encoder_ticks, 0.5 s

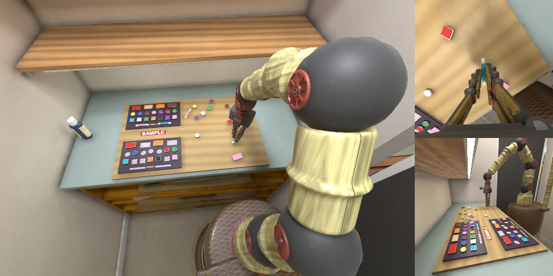R joints 12 -4 33 109 0 41 -143, 461 -93 71, 1 0 -100, -76 -65 -1, 9. Torso joints 152. Camera 43 170 780, 52 -15 -84, -28 -96 0
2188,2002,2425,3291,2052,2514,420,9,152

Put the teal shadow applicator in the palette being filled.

2016,1969,2426,3326,2072,2509,764,6,152
